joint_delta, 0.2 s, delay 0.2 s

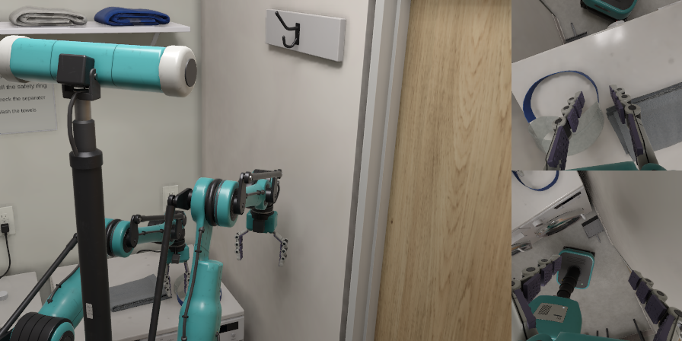R joints 0 24 106 0 90 0, 593 -178 311, 0 0 -100, 0 -100 0, 116. L joints 0 74 111 4 95 35, 755 159 68, -10 -6 -99, -56 83 0, 50. Torso joints 243. Camera -888 -539 1115, 92 24 -32, 26 -97 3

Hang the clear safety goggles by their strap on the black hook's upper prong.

L500536513500499500500
